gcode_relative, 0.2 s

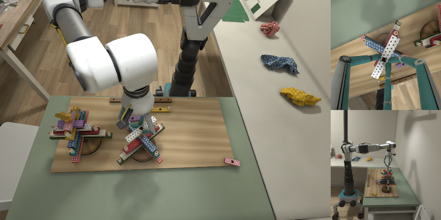R 587 -292 229, 2 1 -100, -79 -61 -2, 12, tips 0 -19 198, 5 8 195, -2 9 195. Base. Camera 823 -270 740, -51 11 -85, 6 99 9

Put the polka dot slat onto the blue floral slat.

G91 G1 X-0.3 Y0.0 Z-0.3 A0.0 B0.0 C0.0 S31.7
